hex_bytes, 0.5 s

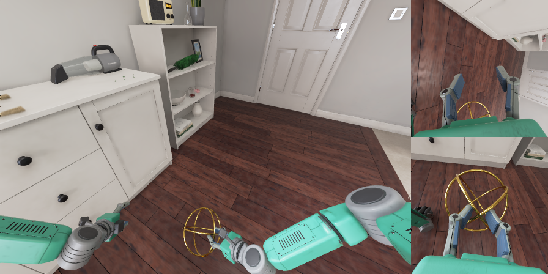R 36 694 259, -58 59 57, 71 0 71, 28. L -330 620 307, 1 68 73, 1 -73 68, 65. Base. Head 0 36. Camera 895, 0 59 81, 100 0 0

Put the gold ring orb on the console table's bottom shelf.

800800800800800800FEE80080080080080080071767E5C5472800800
